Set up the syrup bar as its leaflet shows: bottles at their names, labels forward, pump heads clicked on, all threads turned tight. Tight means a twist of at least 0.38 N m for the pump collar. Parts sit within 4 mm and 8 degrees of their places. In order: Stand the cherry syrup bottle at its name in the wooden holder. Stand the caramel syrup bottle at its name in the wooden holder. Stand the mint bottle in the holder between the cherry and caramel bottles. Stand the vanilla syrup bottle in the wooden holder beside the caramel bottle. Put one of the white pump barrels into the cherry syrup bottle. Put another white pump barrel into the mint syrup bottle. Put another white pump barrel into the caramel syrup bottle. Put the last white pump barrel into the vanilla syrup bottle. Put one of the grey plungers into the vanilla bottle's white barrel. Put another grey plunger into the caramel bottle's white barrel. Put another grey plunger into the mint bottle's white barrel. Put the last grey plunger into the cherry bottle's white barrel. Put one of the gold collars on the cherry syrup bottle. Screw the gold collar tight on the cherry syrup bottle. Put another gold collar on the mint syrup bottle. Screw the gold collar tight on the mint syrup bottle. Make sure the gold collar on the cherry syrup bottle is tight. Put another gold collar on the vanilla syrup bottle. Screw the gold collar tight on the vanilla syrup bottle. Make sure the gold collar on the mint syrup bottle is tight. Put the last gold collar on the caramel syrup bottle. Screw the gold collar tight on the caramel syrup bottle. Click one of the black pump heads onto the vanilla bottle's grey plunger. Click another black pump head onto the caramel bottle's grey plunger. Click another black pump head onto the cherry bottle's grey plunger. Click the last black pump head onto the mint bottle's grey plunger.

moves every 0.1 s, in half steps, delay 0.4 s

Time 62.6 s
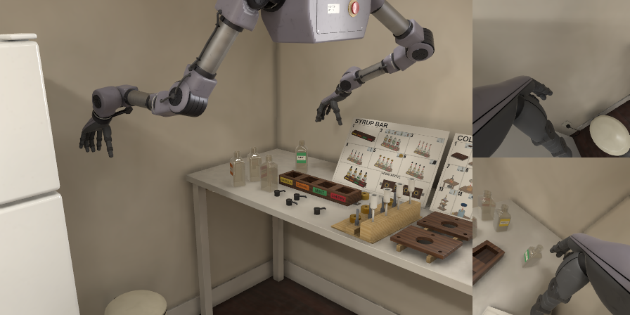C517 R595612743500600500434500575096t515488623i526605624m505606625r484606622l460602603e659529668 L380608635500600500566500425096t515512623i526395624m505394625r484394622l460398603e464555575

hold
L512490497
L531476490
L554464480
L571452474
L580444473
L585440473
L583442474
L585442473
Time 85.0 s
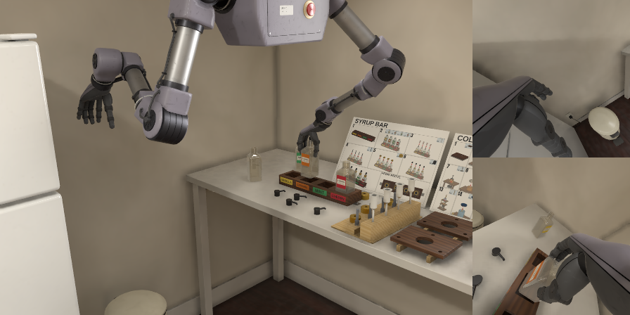C517 R568636704500600500434500575050t515513625i523578625m505578626r487577622l464587610e621543629 L391576607500600500567500425096t515512623i526395624m505394625r484394622l460398603e454563532

R500522500500496500500
R498526500
R498524500
R500528500
R500532500
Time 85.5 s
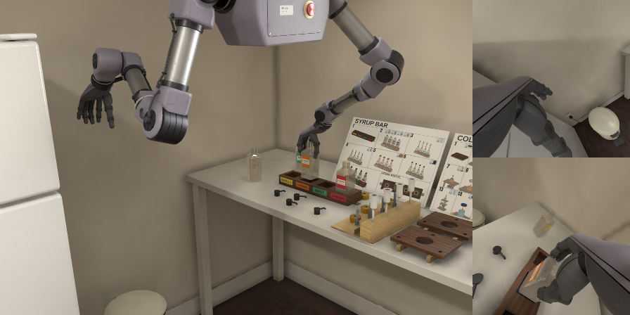C517 R568638704500600500433500574050t515513625i523578625m505578626r487577622l464587610e619544629 L392576607500600500567500425096t515512623i526395624m505394625r484394622l460398603e454563532

R500532500
R500528500
hold
R500504500
hold
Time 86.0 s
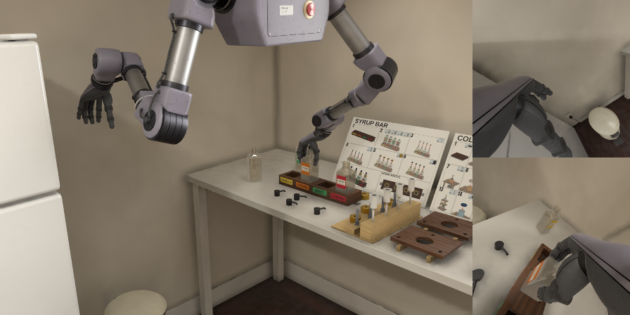C517 R568645704500600500433500574050t515513625i523578625m505578626r487577622l464587610e615548629 L392576607500600500567500425096t515512623i526395624m505394625r484394622l460398603e454563532

hold
Rt501523496i499488498m500493498r500497500
R502500500t500508500i500496500m500498500r500499500
Rt500499500i500501500m500501500r500501500
Rl500501500
Ri500501500m500501500r500501500
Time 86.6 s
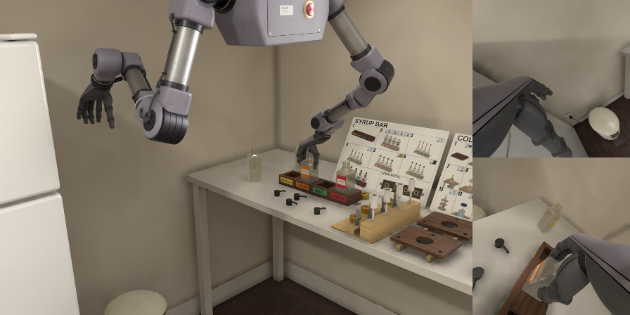C517 R568648704500600500433500574052t515511625i523579626m505579626r486578622l464587610e612550629 L392576607500600500567500425096t515512623i526395624m505394625r484394622l460398603e454563532

Rt500499500m500501500r500501500l500502499
Rt500497500i500503500m500503500r500503500l499504499
Rt500494500i501507500m500507500r499507500l498507497
Rt500492500i501510500m500509500r499510500l498510496
Rt500491500i501510500m500510500r499511500l498510496
Rt500495500r499508500l498509496
Rl499505498
R500488500t500498500i500503500m500503500r500503500l499503498
R500468498t500495500i501505500m500506500r500505500l499503498
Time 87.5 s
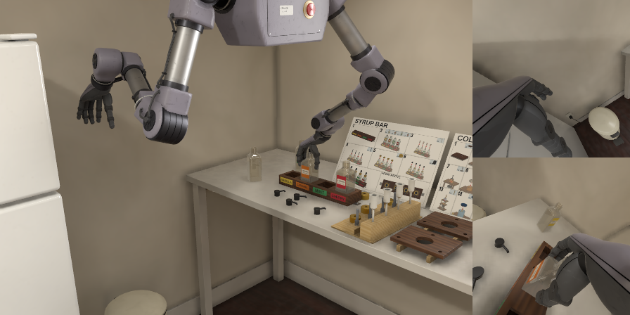C517 R568648704500600500433500574069t515504625i524589626m505588626r486587622l462592608e612550629 L392576607500600500567500425096t515512623i526395624m505394625r484394622l460398603e454563532

R502448500
R502430500l500501500
R500416500
R500404500l500498501
R500410500
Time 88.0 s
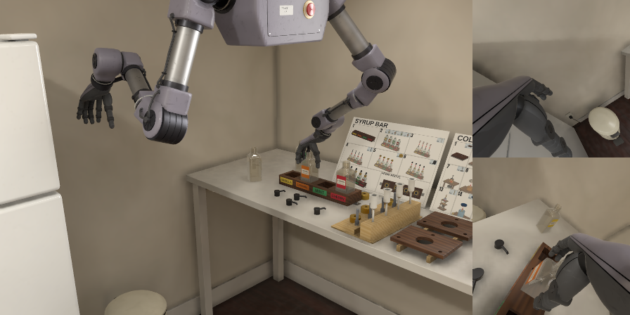C517 R568645704500600500433500574082t515498625i525595626m505595626r485595622l461600604e614549629 L392576607500600500567500425096t515512623i526395624m505394625r484394622l460398603e454563532

R500426500l500498501
R498454500l500498501
R500480500l501498501
Rl500498501
R500500500l500498501
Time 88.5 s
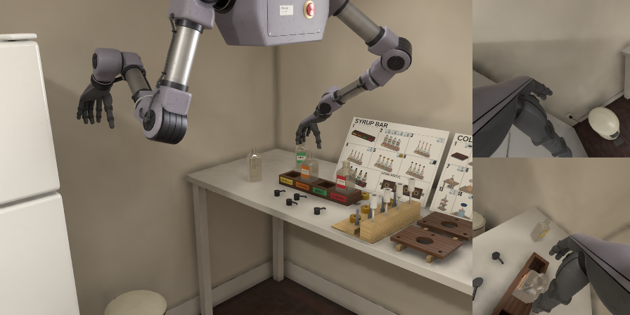C517 R568623704501600500433500574088t515495625i525598626m505599626r485598622l461600604e629532634 L392576607500600500566500425096t515512623i526395624m505394625r484394622l460398603e454562532

hold
hold
R500504500 L500504500
R500516500e500516498 L500516500e500516500
R500534500e500532500 L500534500e500534500
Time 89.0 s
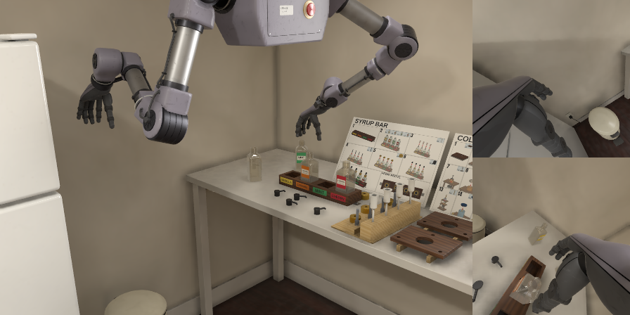C517 R568617704500600500433500574088t515495625i525598626m505599626r485598622l461597606e633525639 L392576607500600500567500425096t515512623i526395624m505394625r484394622l460398603e454563532

R500548500e498548496 L502548500e502546500
R500556500e494558490 L500554500e506546500
R500552500e494554492 L500552500e504544500
R500544500e500544498 L500544500e500542500
R500538500e502540502 L500540500e498542500
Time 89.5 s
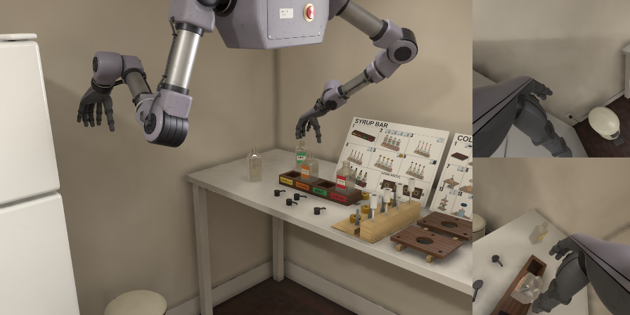C517 R568622704500600500433500574088t515495625i525598626m505599626r485598622l462596606e633531638 L392581607500600500567500425096t515512623i526395624m505394625r484394622l460398603e454568532

R500540500e504538504 L500538500e496544500
R500528500e508524512 L500528500e492540500
Re506510512
hold
hold
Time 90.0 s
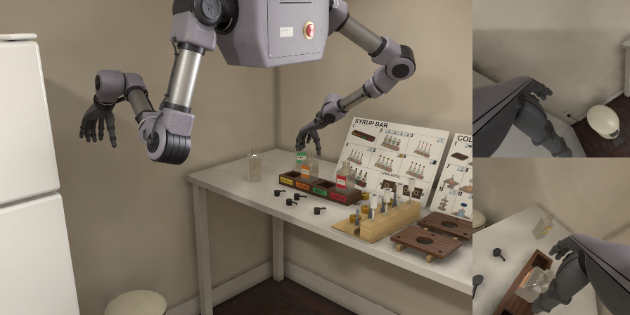C517 R568635704500600500433500574088t515495625i525598626m505599626r485598622l462596606e632544638 L392594607500600500567500425096t515512623i526395624m505394625r484394622l460398603e455580532

hold
hold
R498486520500508500500
R497470544500518500500
R498462574502530500500
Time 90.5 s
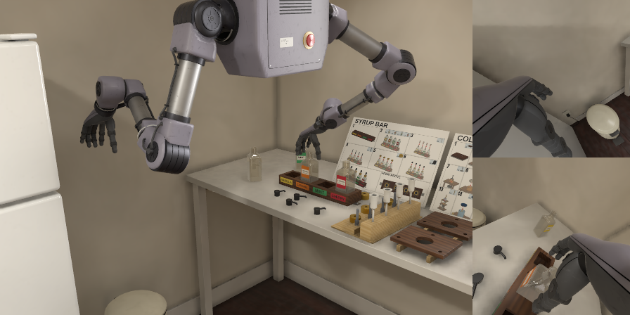C517 R568637704500600500433500574088t515495625i525598626m505599626r485598622l462596606e633545639 L392596607500600500567500425096t515512623i526395624m505394625r484394622l460398603e454582532

R498466590502538500500
R497476602500546500500
R497488606500550500500
R497496608502552500500
R495500608502552500500
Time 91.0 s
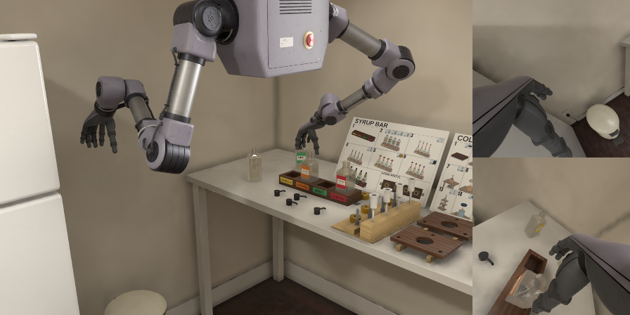C517 R568631715500600500445500584088t515495625i525598626m505599626r485598622l462596606e633542649 L392596607500600500567500425096t515512623i526395624m505394625r484394622l460398603e454582532

R495502608502550500500
R495504602500546498500
R496506596500540498500
R494508580502532498500
R495518550502520498500
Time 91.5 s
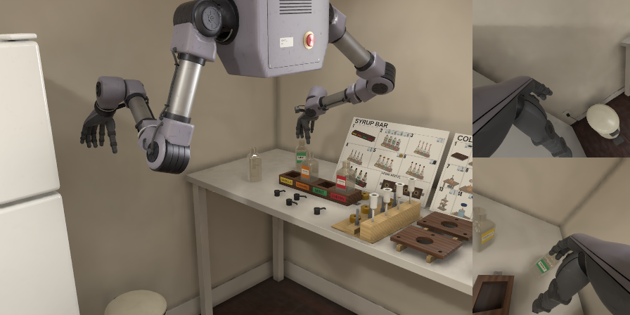C517 R567629741499600500483500599088t515495625i525598626m505599626r485598622l462596606e620557654 L392596607500600500567500425096t515512623i526395624m505394625r484394622l460398603e454583532

R496528520500510500500
R498524504500504500500
hold
hold
hold
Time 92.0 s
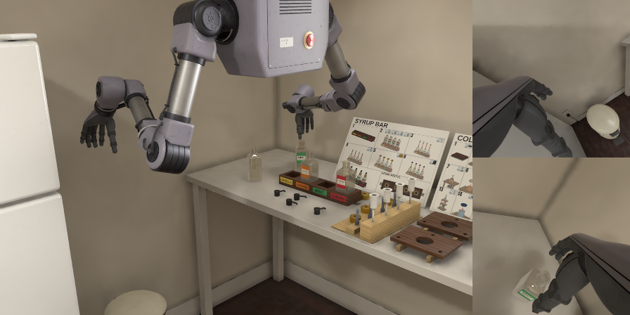C517 R566631763500600500515500599088t515495625i525598626m505599626r485598622l462596606e595571664 L392596607500600500567500425096t515512623i526395624m505394625r484394622l460398603e454583532

hold
hold
R500520500500504500500t500503500i500497500m500498500r500497500
R500542500500506500500t500504500i500496500m500496500r500496500l500499500
R498558500500506500500t500504500i500496500r500496500
R500560500t500504500i500496500m500496500r500496500
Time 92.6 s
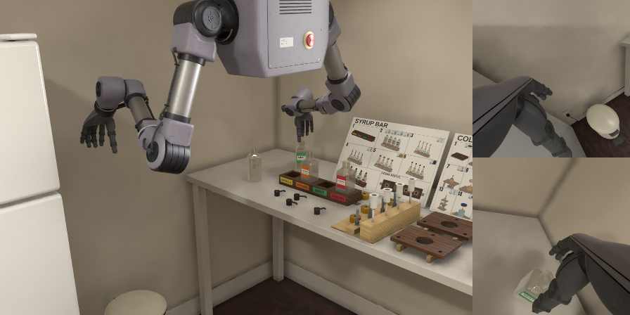C517 R566633763500600500517500599088t515495625i525598626m505599626r485598622l462596606e594571664 L392596607500600500567500425096t515512623i526395624m505394625r484394622l460398603e454582532

R500554500t500504500i500496500m500496500r500496500l501498501 L500500500
R500542500t500504500i500496500m500496500r500495500l501495503
R500524500t500504500i500496500m500496500r500495500l502492503
Rt500503500i500496500m500495500r500495500l502490502
Rt500503500i500496500m500495500r500495500l502492501
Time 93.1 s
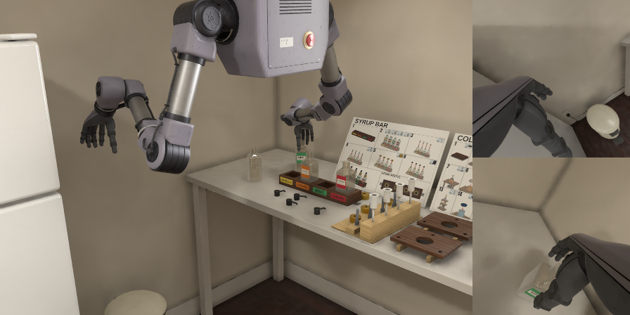C517 R566645763500600500520500598077t515501625i525592626m505594626r485593622l462595606e586575664 L392596607500600500567500425096t515512623i526395624m505394625r484394622l460398603e454583532

Rt500503500i500496500m500495500r500495500l501495500
Rt500503500i500496500m500495500r500495500l501495500
R500500500t500503500i500495500m500495500r500495500l501495500
Rt499504500i500496500m500494500r500495500l501495500
Ri500495500m500494500r500495500l501495500
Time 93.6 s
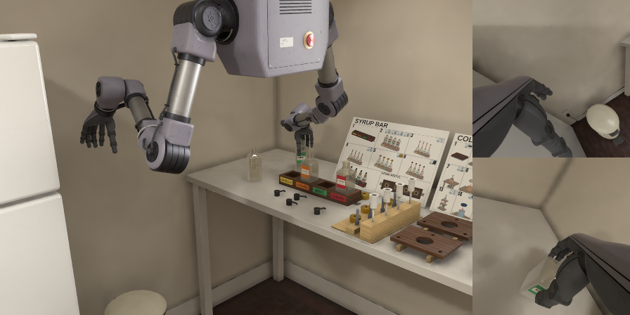C517 R566650763500600500520500598065t515506625i524586626m505586626r486585622l464583609e582576664 L392596607500600500567500425096t515512623i526395624m505394625r484394622l460398603e454582532

Rt500504500i500495500m500494500r500500499l501495500
Rt500499500i500495500m500499500r500501500l501495500
Ri500499500m500499499r500499500l500498500
Rt501511499i500495499m500496498r500499500
Rt502523497i499490498m500493498r500497500
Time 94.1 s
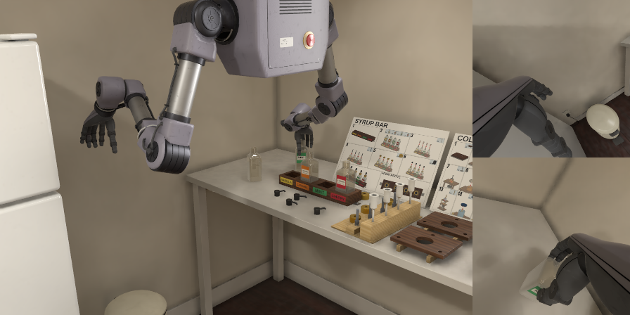C517 R566649763500600500520500598054t515510625i523578626m505578626r486578622l466574609e582576664 L392596607500600500567500425096t515512623i526395624m505394625r484394622l460398603e454582532

Rt502531494i499486497m500491498r500496500
hold
Rt502530494i499483497m500489498r500496499l500498500
R500496500m500488498
R502476498500502500500
R510452492500504500500
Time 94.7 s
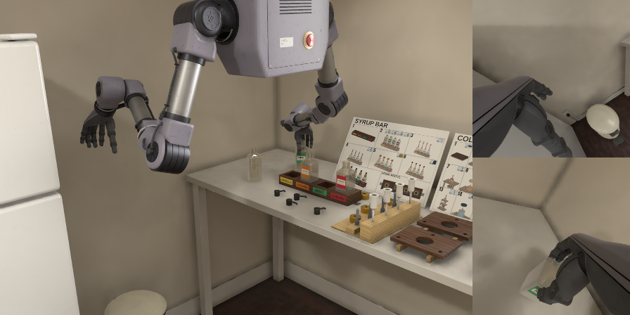C517 R566650763500600500520500598051t515512624i523577625m505578625r486578622l467572609e582576664 L392596607500600500567500425096t515512623i526395624m505394625r484394622l460398603e454582532

R533442467500510500500
R553446439500516500500
R562452418500518500500
R558452415500520500500
R550452413498522500500
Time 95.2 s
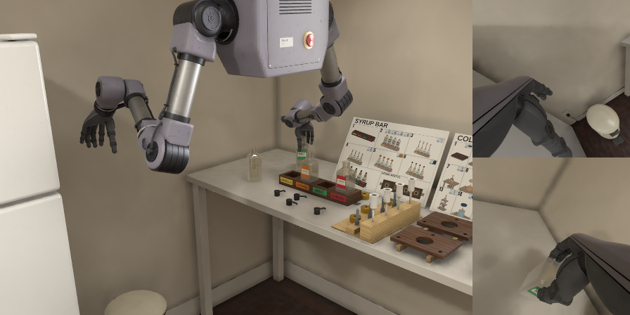C517 R568642760500600501524500597050t515512624i523576625m505577626r487577621l467571609e591574661 L391596607500600500567500425096t515512623i526395624m505394625r484394622l460398603e454582532

R544452407498524500500
R536452403498524500500
R528452403498522500500
R520450399498524500500
R511454398498524500500
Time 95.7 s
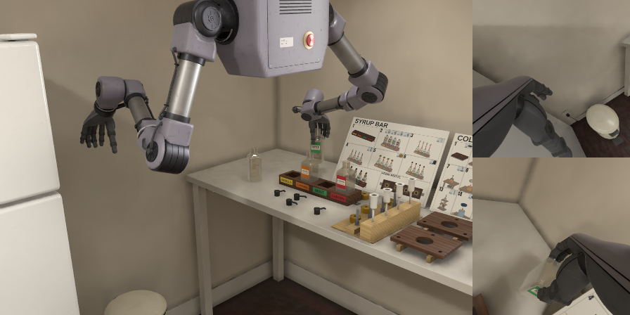C517 R583629738500600501542499591050t515512624i523576625m505577626r487577621l467570609e620558651 L392596607500600500566500425096t515512623i526395624m505394625r484394622l460398603e454582532

R501460394498524500500
R494470400498522500500
R492494424498518500500
R493520454498512500500
R493532468498508500500
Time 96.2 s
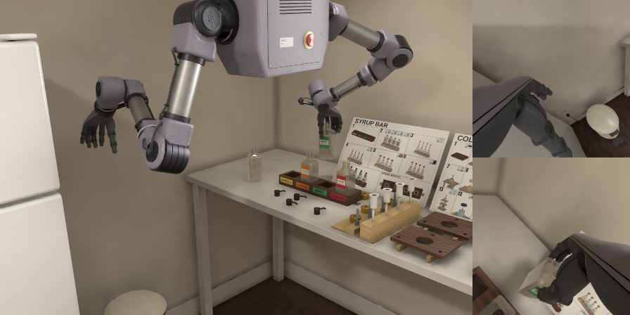C517 R587618714500600501558499581050t515512624i523576625m505577626r487577621l467570609e634534655 L392596607500600500566500425096t515512623i526395624m505394625r484394622l460398603e454582532

R493532472498508500500
R495534472500508500500
R491546466500510500500
R489562460500512500500
R489562468500510500500
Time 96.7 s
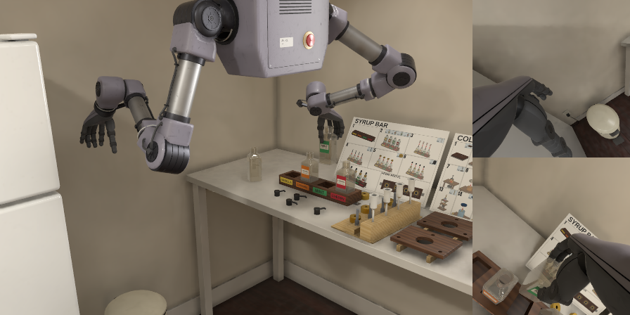C517 R585620699500600500568500573050t515512624i523576625m505577626r487577621l467570609e633547635 L392596607500600500567500425096t515512623i526395624m505394625r484394622l460398603e454582532

R494548482500506500500
R500524496
hold
hold
hold
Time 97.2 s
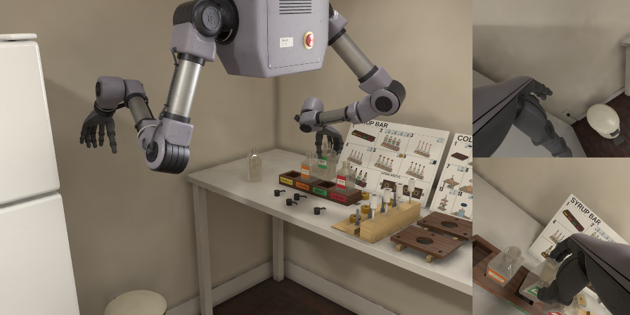C517 R583634690500600500574500567050t515512624i523576625m505577626r487577621l467570609e617565614 L391596607500600500567500425096t515512623i526395624m505394625r484394622l460398603e454582532

R500510500500504500500
R500522500500506500500
R500526500
R500524502
R502528502
R500534500
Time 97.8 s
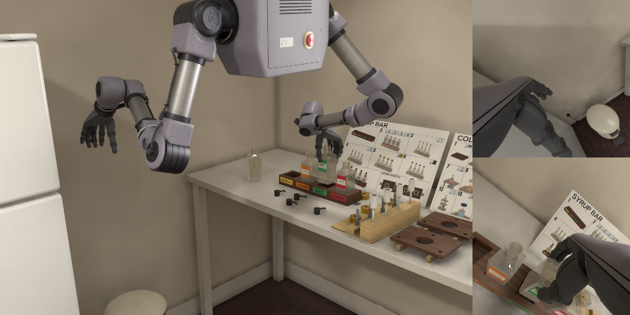C517 R583636690500600500575500566050t515512624i523576625m505577626r487577621l467570609e614567612 L392596607500600500567500425096t515512623i526395624m505394625r484394622l460398603e454582532

R500530500
R500526500
R500514500
hold
hold
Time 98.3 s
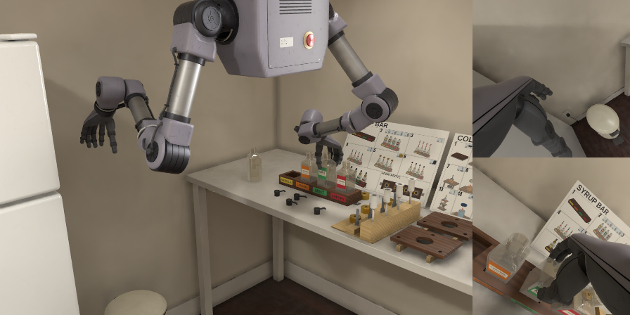C517 R583645690500600500576500565050t515512624i523576625m505577626r487577621l467570609e609571611 L392596607500600500567500425096t515512623i526395624m505394625r484394622l460398603e454582532

Rt501523496i499488498m500492498r500497500
R500500498t500508500i500496500m500497500r500499500
Rt500499500i500501500m500501500r500501500
Rl500501500
Ri500501500m500501500r500501500l500502500
Rt500499500m500501500r500501500
Rt500497500i500503500m500503500r500503500l499504500
Rt500494500i501507500m500507500r499506500l498508500
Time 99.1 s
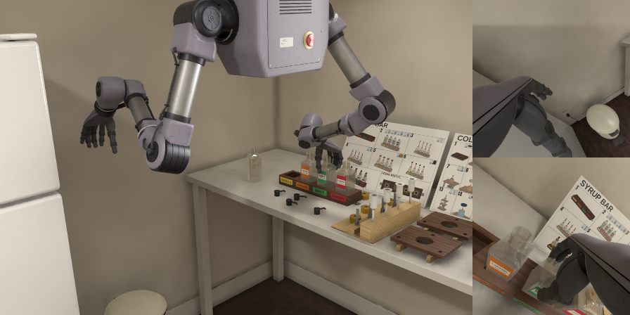C517 R583648690500600500576500565054t515510624i523578626m505579626r486579622l467571609e608571610 L392596607500600500567500425096t515512623i526395624m505394625r484394622l460398603e454582532

R500500500t500494500i501512500m500509500r499509500l497514500
Rt500493500i501511500m500510500r499511500l497513500
Ri501507500m500508500r499509500l498509499
Rt501500500i500501500m500502500r500502500l500502500
R500484500t500498500i500502500m500503499r500503500l499505498
R500462500t500495500i500505500m500505499r500505500l498507497
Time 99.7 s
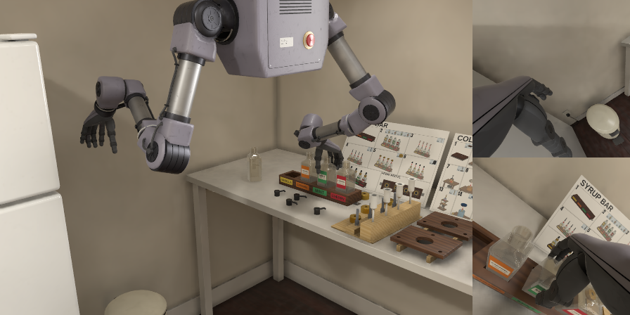C517 R583648690500600500576500565072t515503624i524590626m505589626r486588622l464586609e608571610 L392596607500600500567500425096t515512623i526395624m505394625r484394622l460398603e454582532

R500436500t500494500i501506500m500506500r499506500
R500418502500498500500m500504500
R476426517500476500500
R447450537500444500500
R419474552500420500500
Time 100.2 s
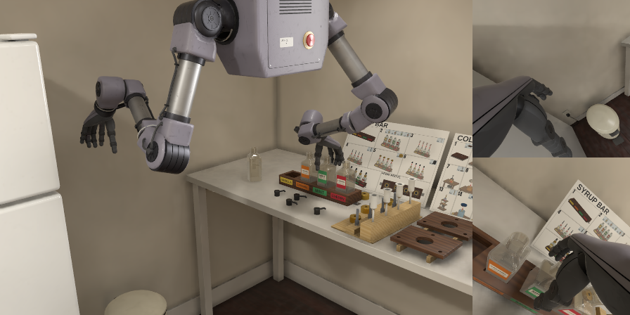C517 R583640690500600500576500565086t515496624i525597626m505597625r485597622l462593608e612569611 L392596607500600500567500425096t515512623i526395624m505394625r484394622l460398603e454582532

R413490558500412500500
R413500558500408500500
R415502558500406500500
R419500554500408502500
R423500554500408502500
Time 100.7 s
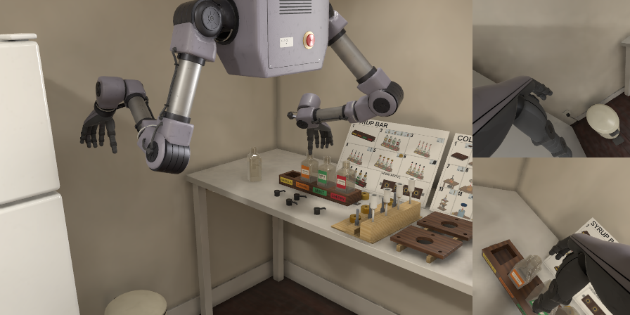C517 R571629698500600500543500590088t515495624i525598626m505598625r485598622l462593607e616566615 L392596607500600500567500425096t515512623i526395624m505394625r484394622l460398603e454582532

R423500554500408502500
R421500554500408502500
R421502554500408502500
R421502556500408502500
R415500560500406502500
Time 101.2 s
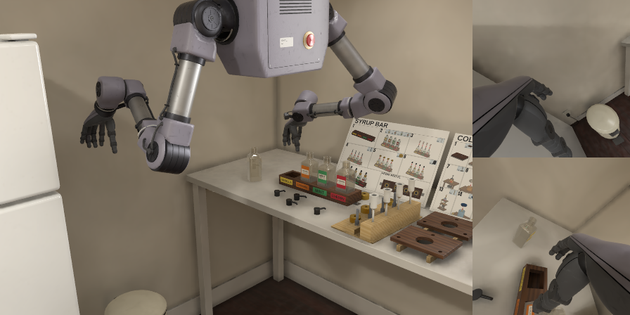C517 R548629714501600500452501588088t515495624i525598626m505598625r485598622l462593607e615567635 L392596607500600500567500425096t515512623i526395624m505394625r484394622l460398603e454582532

R412498562500408502500
R411498560498416502500
R415500556498426502500
R439510538500446502500
R468522517500468500500
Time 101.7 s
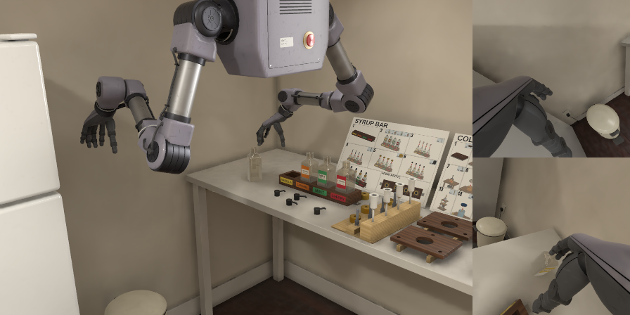C517 R529630727501600501405501532088t515495624i525598626m505598625r485598622l462593607e603571654 L392596607500600500567500425096t515512623i526395624m505394625r484394622l460398603e454583532

R492524504500486498500
R498510502500496500500
hold
hold
R498522500500496500500m500499500r500499500l500498501
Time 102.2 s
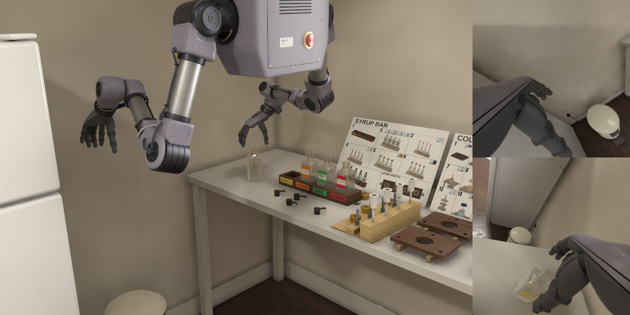C517 R513633737500600500402500481088t515495624i525598626m505598625r485598622l462593607e570573673 L392596607500600500567500425096t515512623i526395624m505394625r484394622l460398603e454583532

R496542500500492500500t500504500i500497500m500496500r500496500l501495502
R496556498t500505500i500496500m500495500r500495500l501495502
R500558500i500496500m500495500r500495500l501495501
R502554500t500504500i500496500m500495500r500495500l501495500
R500542500t500504500i500496500m500495500r500495500l501496500
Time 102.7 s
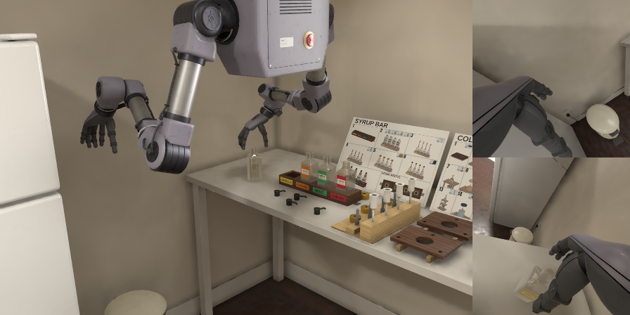C517 R513636737500600500402500478088t515495624i525598626m505598625r485597622l462592608e569573673 L392596607500600500567500425096t515512623i526395624m505394625r484394622l460398603e454582532

R500526500t500504500m500495500r500495500l501496500
Rt500504500i500497500m500495500r500495500l501495500
Rt500504500i500497500m500495500r500495500
Rt500504500i500496500m500495500r500495500l501496500
Rt500504500i500497500m500495500r500495500l501496500
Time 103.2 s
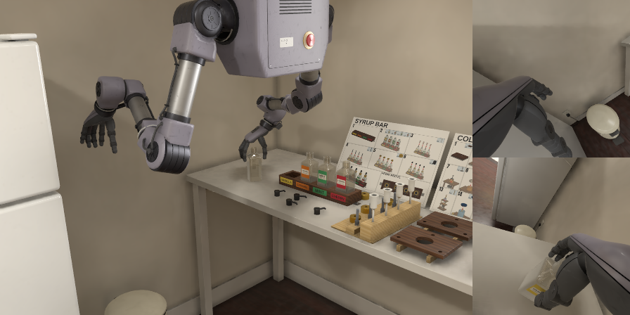C517 R513649737500600500403500477073t515503625i525591626m505590625r485589622l464584609e561573675 L392596607500600500567500425096t515512623i526395624m505394625r484394622l460398603e454582532

R500500500t500504500i500496500m500495500r500495500l501496500
Rt500504500i500496500m500495500r500495500l501496500
R500500500500498500500t500504500i500496500m500499500r500495500l501496500
Rt500505500i500496500m500501500r500495500l501496500
Rt500499500i500496500r500500499l501496500
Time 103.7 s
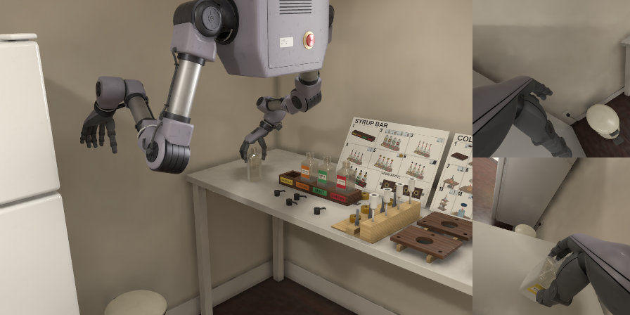C517 R513650737500600500403500477060t515509625i524586626m505581625r486581622l466576609e561573675 L392596607500600500567500425096t515512623i526395624m505394625r484394622l460398603e454582532

Rt500499500i500496500r500501500l501495500
Ri500495500l501495500
Rt500502500i500499500m500499500l499506500
Rt500513499i500494499m500497499r500499500
Rt501524496i499489498m500494498r500497500
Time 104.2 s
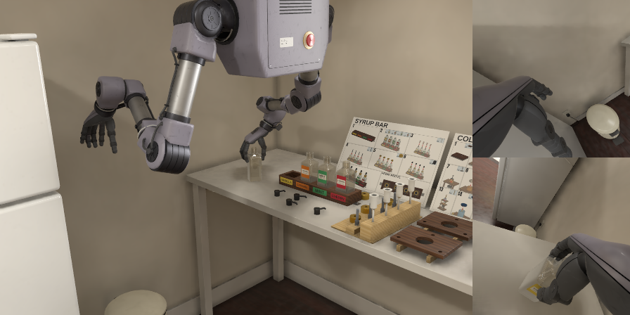C517 R513650737500600500403500476055t515511625i524580626m505581625r486578621l467570609e560572675 L392596607500600500567500425096t515512623i526395624m505394625r484394622l460398603e454582532

Rt502530494i499484497m500492498r500496499
Rt502528494
Rt503529494i499482497m500490499r500495499l500498500
hold
hold
hold
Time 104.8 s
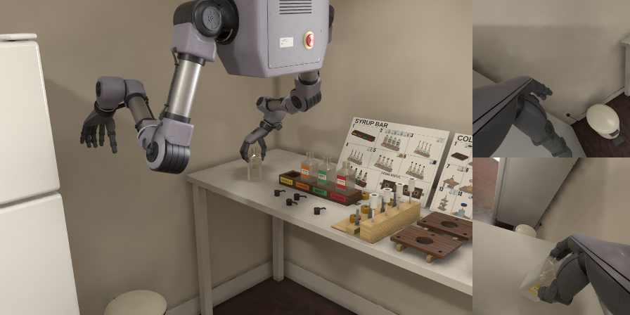C517 R513650737500600500403500476050t515514624i523579625m505579625r486578621l466574610e560572675 L392596607500600500567500425096t515512623i526395624m505394625r484394622l460398603e454582532

R502480500500512500500
R506460500500524500500
R520456496500546500500
R530462491500564500500
R538470485500572500500
R538478485500574500500
R538482487500576502500
R538482487502576502500
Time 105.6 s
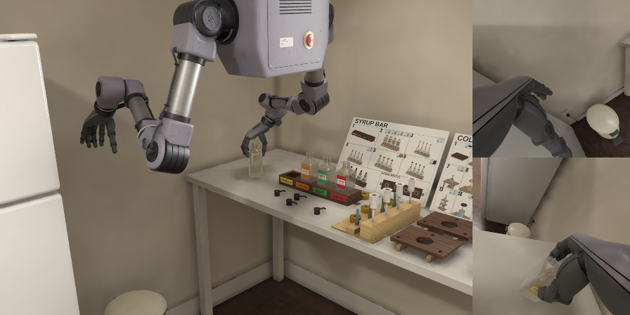C517 R516643737500600500400500501050t515513624i523578625m505579625r486578621l466573610e575576666 L392596607500600500566500425096t515512623i526395624m505394625r484394622l460398603e454582532

R538484487502572500500
R536488487500574500500
R536490489500574500500
R536490487500574500500
R538490487500576500500
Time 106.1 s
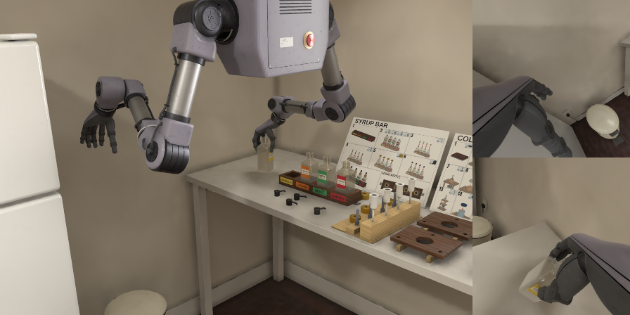C517 R525637733500600500418500558050t515513624i523578625m505579625r486578621l466573610e588579653 L392596607500600500567500425096t515512623i526395624m505394625r484394622l460398603e454582532

R540492489500576498500
R540494489500574498500
R540496487500574498500
R542496485500576498500
R544498487498576498500
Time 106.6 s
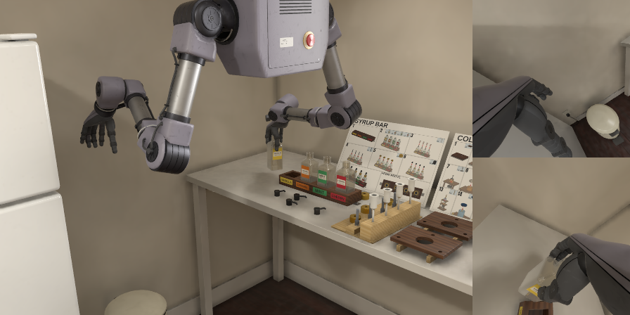C517 R535634730499600500473500596050t515513624i523578625m505579625r486578621l466573610e589582639 L392596607500600500567500425096t515512623i526395624m505394625r484394622l460398603e454582532

R546498487498574498500
R546500487498570498500
R534510489498554496500
R520518494498538496500
R508516496498520498500
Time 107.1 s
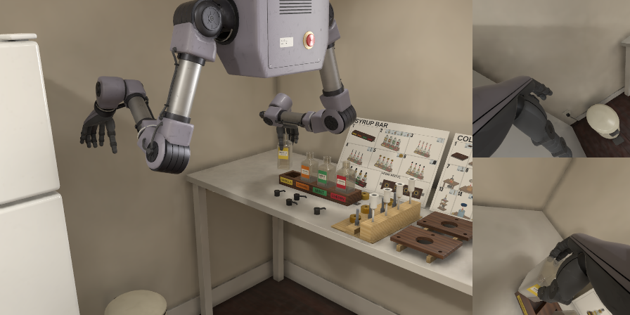C517 R545633726499600501539500592050t515513624i523578625m505579625r486578621l466573610e583584635 L392596607500600500567500425096t515512623i526395624m505394625r484394622l460398603e454582532

R504510498498510500500
R502504500
hold
R500498500500500498500
hold
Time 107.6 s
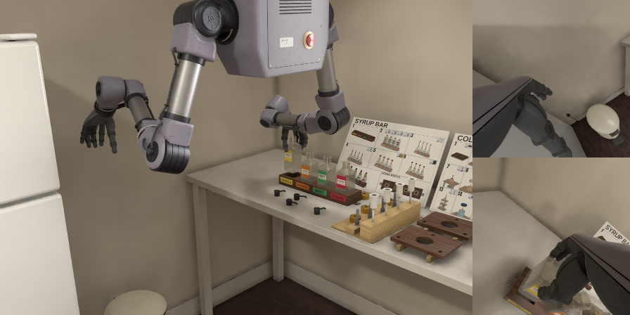C517 R553635724500600501574500568050t515513624i523578625m505579625r486578621l466573610e578585637 L392596607500600500567500425096t515512623i526395624m505394625r484394622l460398603e454582532

R500500500
R500502500
R500510500500498500500
R500520498500496500500
R502526498
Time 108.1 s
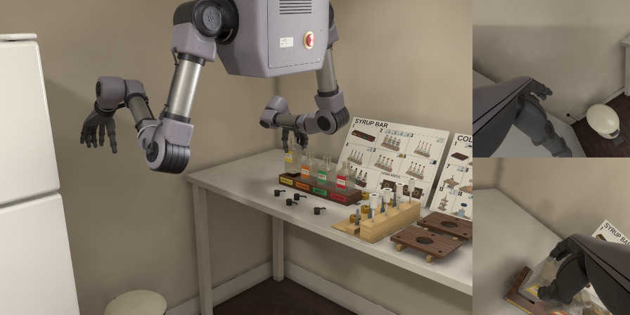C517 R553636724500600500575500566050t515513624i523578625m505579625r486578621l466573610e578585637 L392596607500600500567500425096t515512623i526395624m505394625r484394622l460398603e454582532

R502526498
R500528500
R500532502
R500532502
R500526500
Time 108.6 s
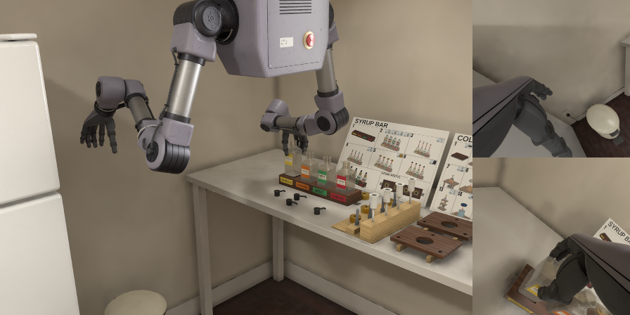C517 R553640723500600500574500568050t515513624i523578625m505579625r486578621l466573610e577585636 L392596607500600500567500425096t515512623i526395624m505394625r484394622l460398603e454582532

R500514498
R500504498
hold
hold
R500502498t501516498i499491499m500495499r500498500
